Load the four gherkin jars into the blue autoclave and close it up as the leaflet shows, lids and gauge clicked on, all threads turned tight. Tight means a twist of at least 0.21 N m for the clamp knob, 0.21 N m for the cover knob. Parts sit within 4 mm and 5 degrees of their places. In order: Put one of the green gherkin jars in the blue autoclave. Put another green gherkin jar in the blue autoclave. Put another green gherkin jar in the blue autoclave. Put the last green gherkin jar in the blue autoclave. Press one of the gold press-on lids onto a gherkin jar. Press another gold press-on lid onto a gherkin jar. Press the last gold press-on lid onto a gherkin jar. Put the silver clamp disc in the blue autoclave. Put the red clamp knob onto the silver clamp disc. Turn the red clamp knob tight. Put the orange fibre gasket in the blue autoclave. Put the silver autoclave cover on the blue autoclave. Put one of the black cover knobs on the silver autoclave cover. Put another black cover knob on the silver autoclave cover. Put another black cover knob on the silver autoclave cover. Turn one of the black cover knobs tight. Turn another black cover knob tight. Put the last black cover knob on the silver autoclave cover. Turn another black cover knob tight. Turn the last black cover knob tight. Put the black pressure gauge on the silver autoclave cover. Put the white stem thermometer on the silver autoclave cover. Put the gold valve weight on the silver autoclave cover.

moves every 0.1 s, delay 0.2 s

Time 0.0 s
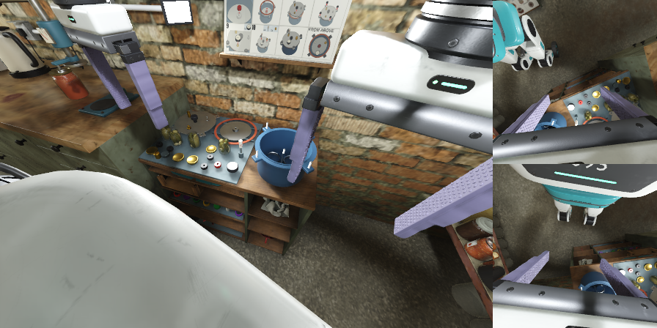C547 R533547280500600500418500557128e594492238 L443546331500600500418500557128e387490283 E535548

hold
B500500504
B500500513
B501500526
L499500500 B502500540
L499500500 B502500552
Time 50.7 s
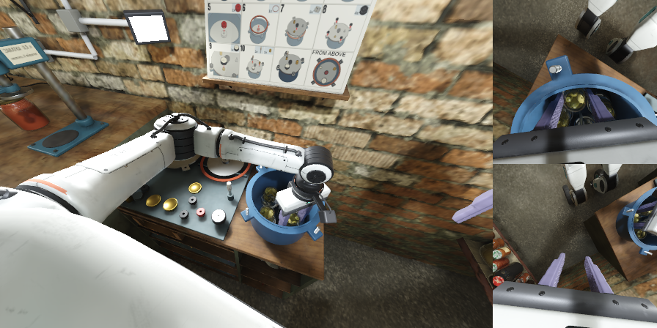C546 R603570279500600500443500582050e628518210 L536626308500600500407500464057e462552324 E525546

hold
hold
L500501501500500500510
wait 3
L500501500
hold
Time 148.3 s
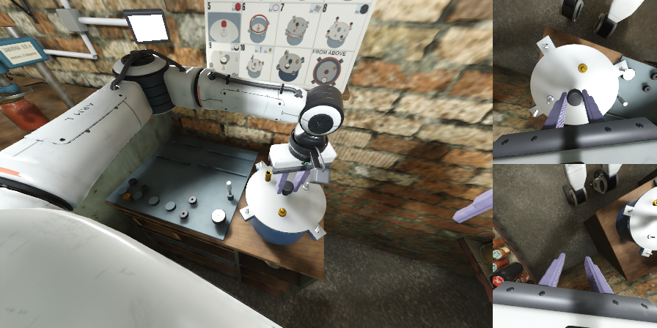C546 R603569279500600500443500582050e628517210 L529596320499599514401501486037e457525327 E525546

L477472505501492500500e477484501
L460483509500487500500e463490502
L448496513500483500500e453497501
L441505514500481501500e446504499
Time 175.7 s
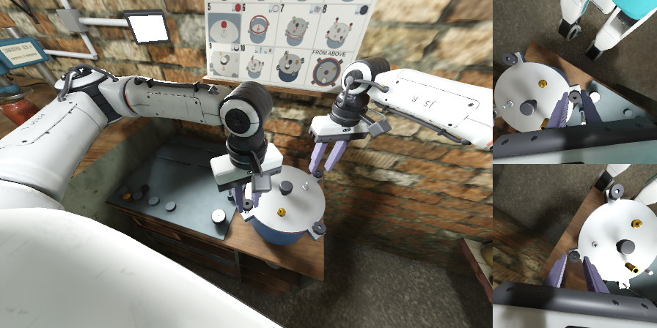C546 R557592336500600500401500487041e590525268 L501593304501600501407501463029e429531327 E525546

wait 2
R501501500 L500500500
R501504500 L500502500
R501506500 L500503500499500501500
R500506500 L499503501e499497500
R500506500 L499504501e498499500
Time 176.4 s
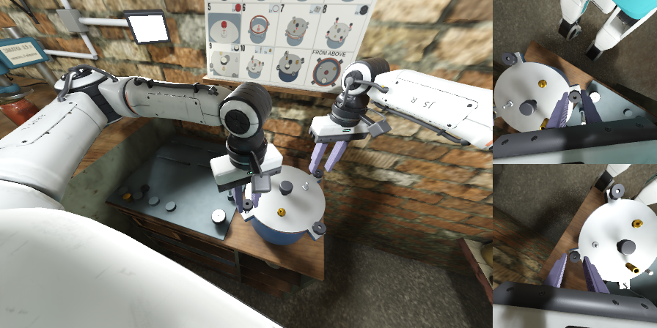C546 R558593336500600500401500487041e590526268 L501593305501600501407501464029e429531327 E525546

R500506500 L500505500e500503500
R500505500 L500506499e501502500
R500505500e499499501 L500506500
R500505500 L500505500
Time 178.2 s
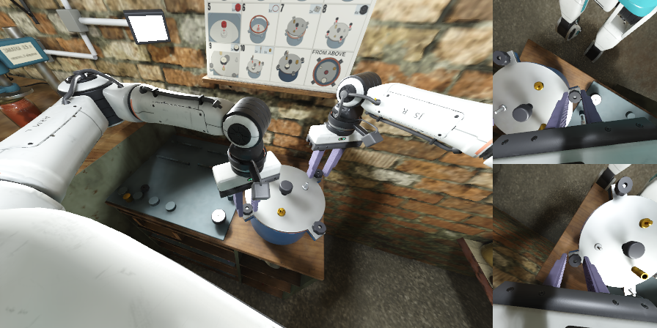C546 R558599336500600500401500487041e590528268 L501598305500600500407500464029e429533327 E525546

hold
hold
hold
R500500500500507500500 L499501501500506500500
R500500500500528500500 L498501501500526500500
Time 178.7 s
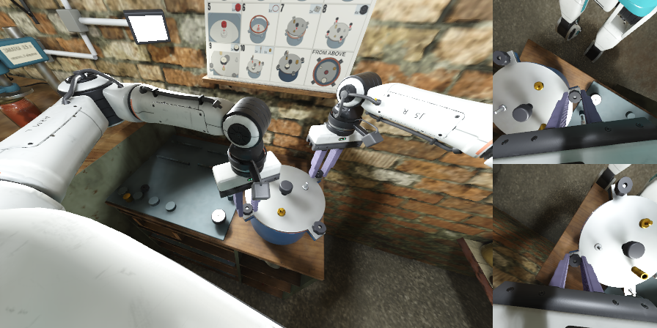C546 R558599336500600500401500487028e590527268 L501598305500600500407500464029e429533327 E525546

R500500500500548500500 L498501501500545500500
R500500500500557500500 L498501501500553500500
R500500500500558500500 L498501501500554500500
R500500500500558500500 L498501501500554500500e498499500
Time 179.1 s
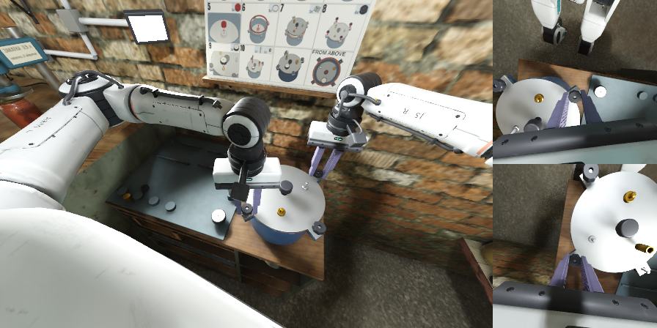C546 R558599336500600500411500546028e590527268 L500598305500600500402500518029e429534327 E525546

R500500500500558500500 L498501501500554499500
R500501500500558500500 L498501501500554499500
R500501500500558500500 L498501501500554500500
R500501500500558500500 L498501501500554500500
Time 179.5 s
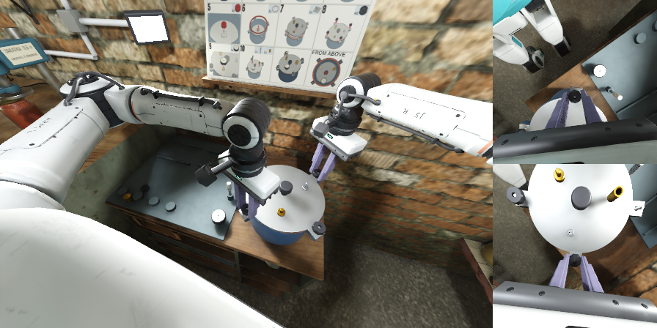C546 R558599336500600500478500598028e589526268 L500599305500600500445500583030e429534327 E525546

R500501500500558500500 L498501502500554500500e497498500
R500501500500559500500 L498501502500554500500
R500501501500559500500 L498501502500554500500
R500501501500558500500e498495501 L498501502500554500500
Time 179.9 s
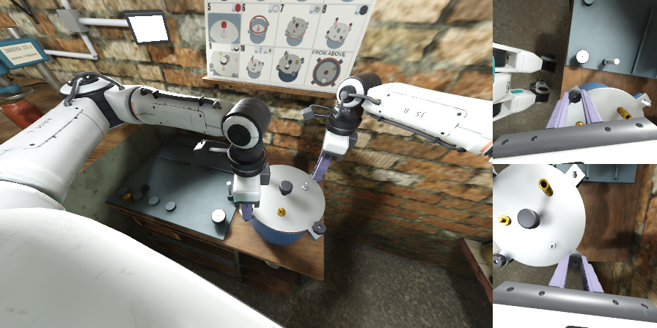C546 R558599336500600500561500579028e589525269 L500599305500600500521500598029e429534328 E525546

R500501501500558500500 L498501502500554500500
R500501501500558500500 L499501502500554500500
R500501501500558500500 L499501502500554500500
R500501501500558500500 L499501502500554500500e499498500
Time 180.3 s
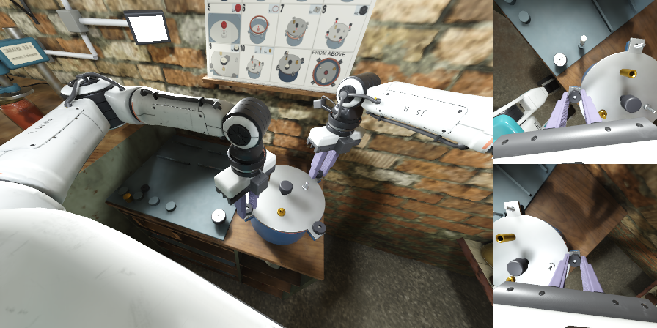C546 R558599336500600500600500505028e589524269 L501599305500600500585500553029e429535328 E525546

R500501501500558500500 L499501502500554500500
R500501501500558500500 L499501502500554500500
R500501501500558500500 L499501502500554499500
R500501501500558500500e498492499 L499501501500554499500
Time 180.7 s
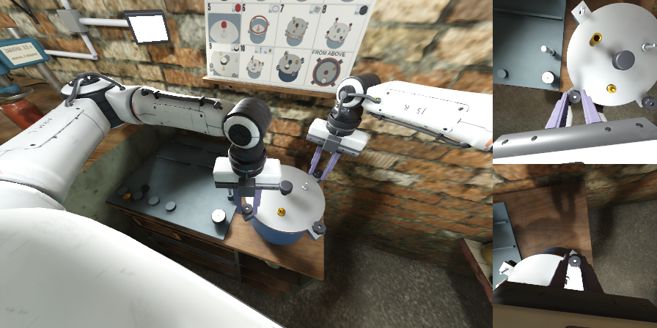C546 R558599336500600500568500427028e588522269 L501599305499600500597501476029e429534328 E525546

R500501500500558500500 L499501501500554500500
R500501500500558500500 L499501501500554500500e499498500
R500501500500559500500 L499501501500554500500
R500501500500559500500 L499501501500555500500
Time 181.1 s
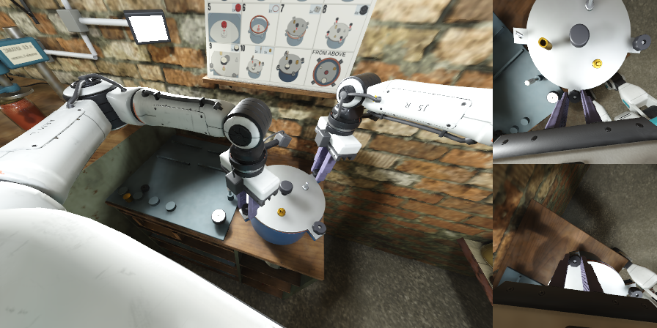C546 R558599336500600500488500401028e588519268 L501599305500600500550500414029e429534328 E525546

R500501500500551500511 L499501501500548500510
R500501500500529500500 L499501501500527500500
L499501501500509500500
hold
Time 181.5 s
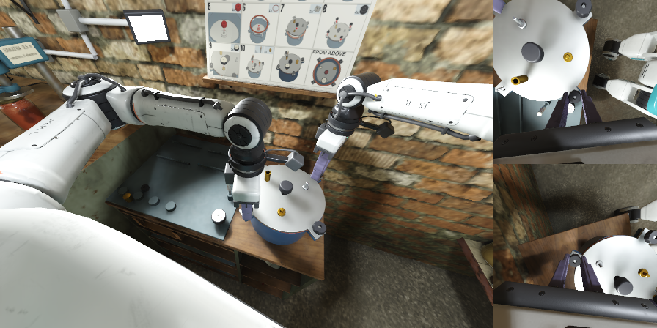C546 R558599336500600500429500430028e587518268 L501599305500600500491500400029e429535328 E525546

hold
hold
R500499500500493500500 L500500500500493500500
R500499501500472500500 L500500500500472500500e500496500
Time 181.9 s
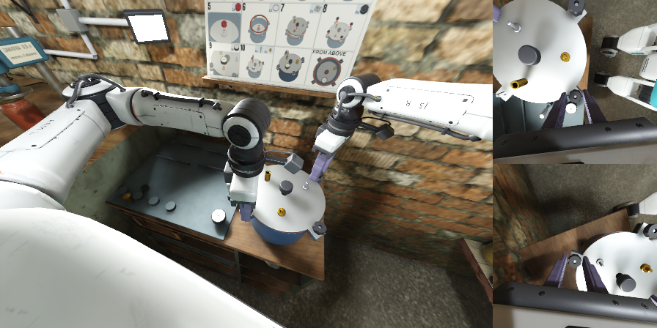C546 R558599336500600500427500432039e587518268 L500599305500600500488500401039e429535327 E525546

R500500501500453500500 L500500500500453500500
R500501500500445500500 L500500500500445500500
R500501500500444500500 L500500500500444500500
R500500500500444500500 L500500500500444500500
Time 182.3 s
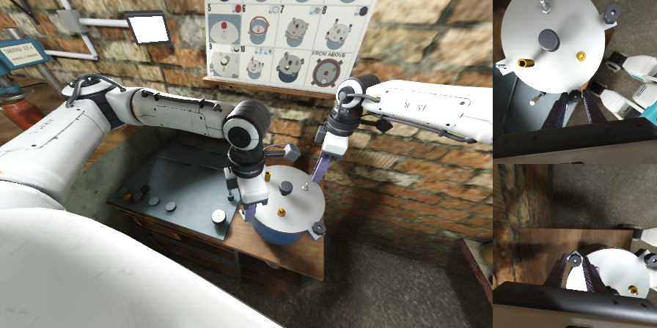C546 R558600336500600500478500403039e587520268 L500600305499600500545500411039e429535327 E525546

R500500500500443500500e501503499 L500500500500444500500e499498500
R500500500500443500500 L500500500500443500500
R500499500500444500500 L500499500500443500500
R500499500500444500500 L500500500500444500500
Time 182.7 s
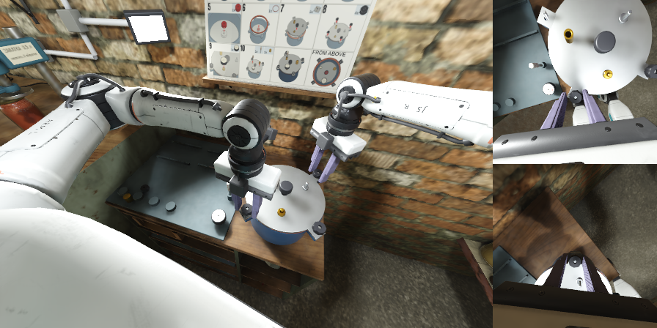C546 R558599336500600500550500413039e588521268 L500599305500600500594500465039e429534327 E525546

R500500500500444500500 L500501500500444500500e500498500
R500501500500444500500 L500500500500444500500
R500501500500443500500 L500499500500444500500
R500500500500443500500 L500500500500444501500
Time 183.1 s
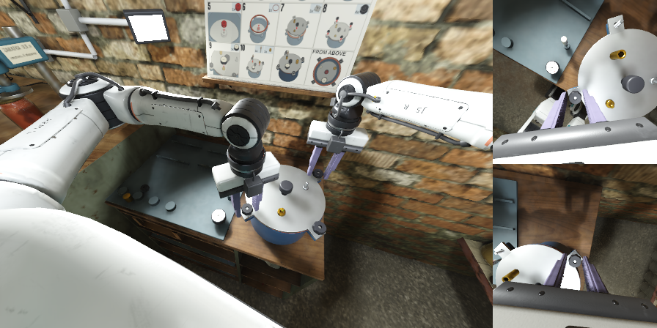C546 R558599336500600500599500489039e588523269 L500599305500600500583500556039e428534327 E525546

R500500500500444500500 L500500500499443501500
R500500500500444500500 L500500500499443500500e499497500
R500500500500444500500 L500500500500444500500
R500500500500444500500 L500500500500444500500
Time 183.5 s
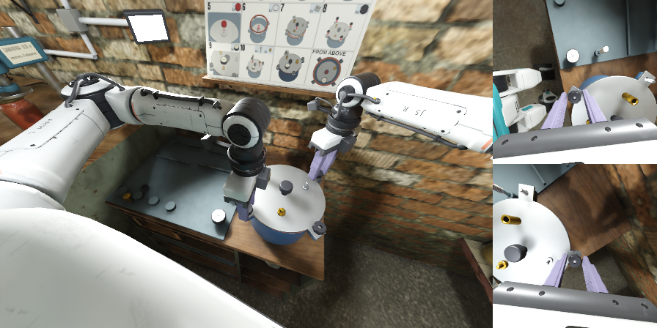C546 R558599336500600500580500559039e589524268 L500599305500600499523501597039e429534327 E525546

R500500500500444500500 L500500500500444500500
R500500500500443500500 L500500500500444500500
R500500500499443500500 L500500500500443501500
R500500500499444500500 L500500500500443501500e501496501
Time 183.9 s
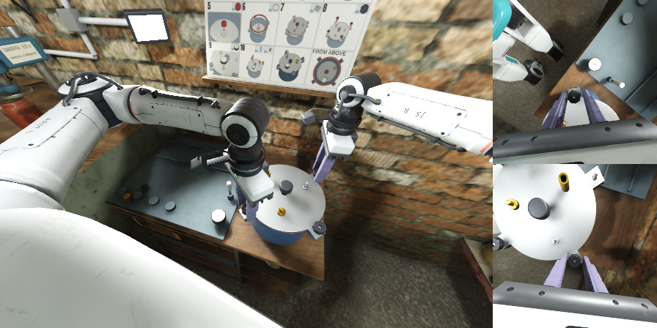C546 R558599336500600501498499600039e590526268 L500599305500600500435500576039e428534327 E525546

R500500500500444500500 L500500500500444500500
R500500500500444500500 L500500500500444500500
R500500500500444500500 L500501500500444500500
R500500500500443500500 L500500500500444500500
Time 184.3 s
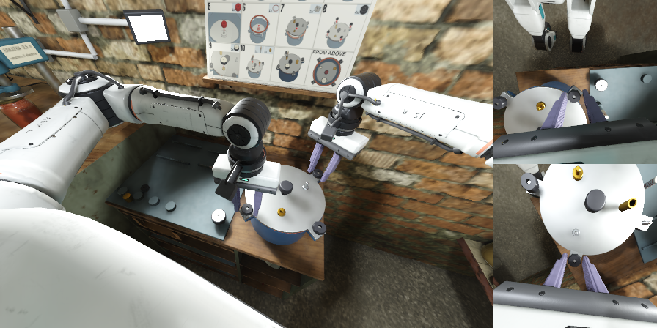C546 R558599336500600500431500573039e590527268 L500599305500600500401500512039e429533327 E525546

R500500500500450500477 L500500500500450500476e500499500
R500500500500472499500 L500500500500471500500
R500501500500491499500
R500500500500499500500
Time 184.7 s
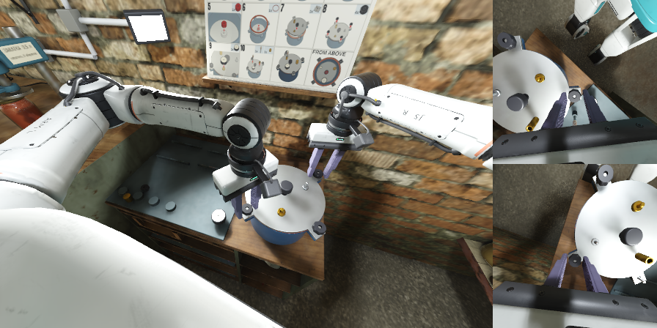C546 R558599336500600500400500504032e590528268 L500599305499600500421500439039e429534327 E525546

hold
hold
hold
hold
R500500500500524500500 L500500500500523500500
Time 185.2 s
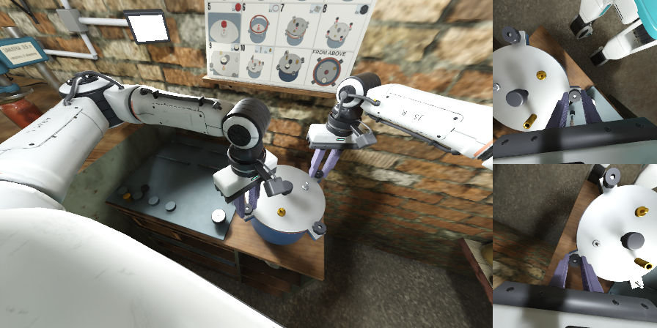C546 R558599336500600500400500503028e590528268 L500599305500600500421500439030e429534327 E525546

R500500500500547500500e499495500 L500500499500547500500
R500501500500555500500 L500500499500556500500
R500501500500556500500 L499500499500556500500e499498500
R500501500500557500500 L499500499499556500500
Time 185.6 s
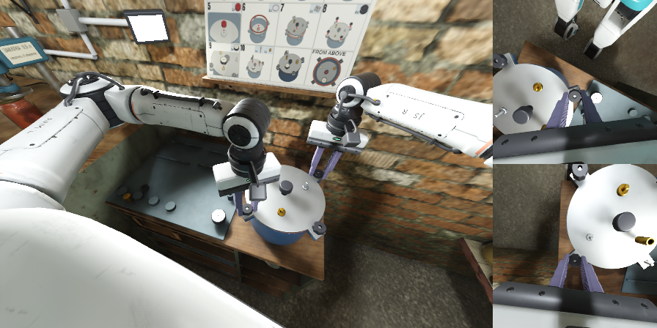C546 R558599336500600500411500546028e590527268 L500599305500600500402500479030e429534327 E525546

R500501500501557500500 L499500499499557500500
R499501500501556500500 L498500499500557500500
R499501500500556500500 L498500499499557500500
R499501500501556500500 L497500500499556500500e497497500
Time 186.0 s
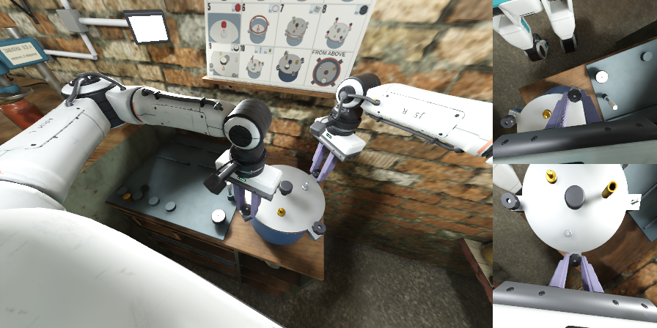C546 R558599336500600500486500599028e589526268 L501599305500600500426499567030e429534327 E525546

R499501500501556500500 L497500500499556500500
R499501501501557500500 L497500500500556500500
R499501501501557500500 L497500501500556500500
R500501501501556500500 L496500501500556500500
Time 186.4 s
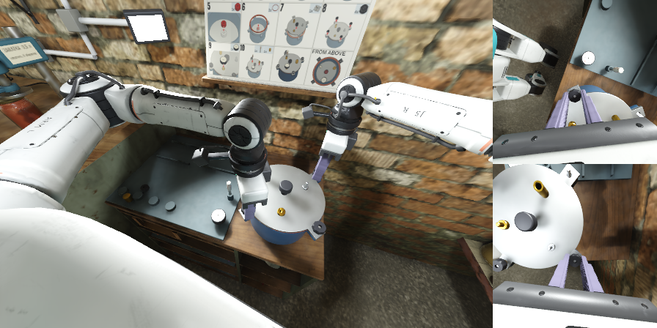C546 R558599336500600500565500576028e589525268 L501599305500600500501500600030e429534328 E525546

R500501501500556500500e498494501 L497500502500557501500
R500501501500556499500 L497500502500557501500
R500501501500557499500 L497500503501556500500e499496500
R500501501500557499500 L497500503501556500500
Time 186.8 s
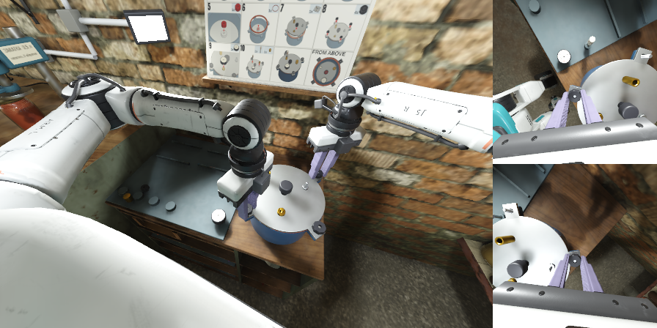C546 R558599336500600500600500502028e589524269 L501599304500600499576500565030e429535328 E525546

R500501501500556499500 L497500503501556500500
R500501501500556499500 L498500503501556500500
R500501501500556499500 L498500503501556500500
R500501501500556499500 L499500503501556499500e498497500
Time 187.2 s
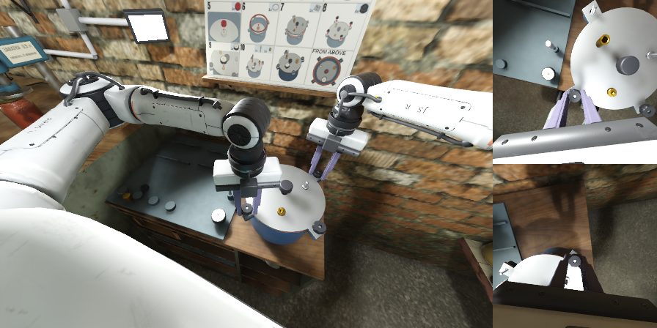C546 R557599336500600500568500427028e588522268 L500599304500600499599500487030e429534328 E525546

R500501501500557500500 L499500503501556499500
R500501501500557500500 L500500503500556499500
R500501500500556500500 L500500503500556499500
R500501500500556500500e497492501 L500500503500556499500
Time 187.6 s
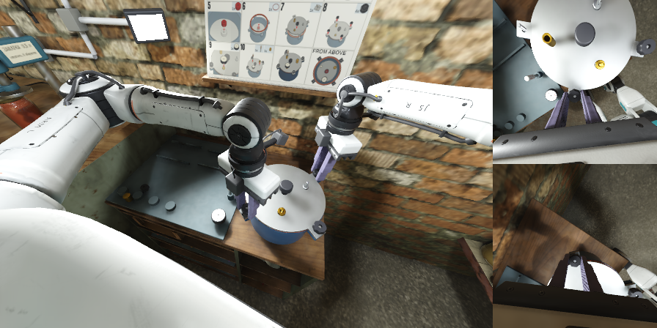C546 R558599336500600500500500400028e588520268 L500599304499600500564500423030e429533328 E525546

R500501500500553500511 L501500502500553499510
R500501500500533500500 L501500502500533499500
R500501500500512500500
hold
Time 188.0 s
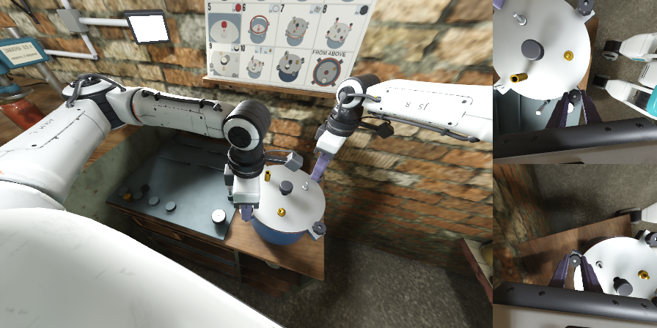C546 R558599336500600500428500431028e587518268 L500599305499600500489500401030e429535327 E525546

hold
hold
R500499500500496500500 L500500499500497500500
R500499500500476500500 L500500500500477500500
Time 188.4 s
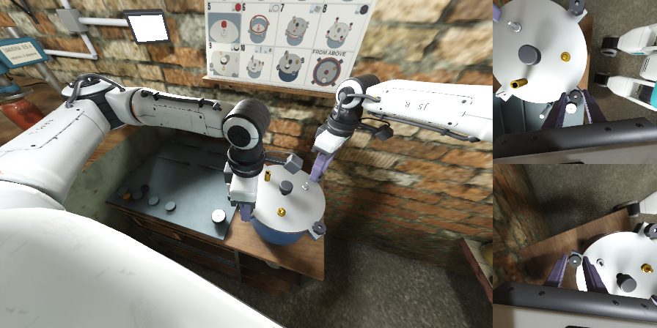C546 R558600336500600500427500432039e587518268 L500599305500600500488500401040e429535327 E525546

R500500500500455500500 L500500500500456500500
R500501500500446500500 L500500500500446500500e500497500
R500500500500444500500 L500500500500444500500
R501500500500444499500 L500500500500443500500
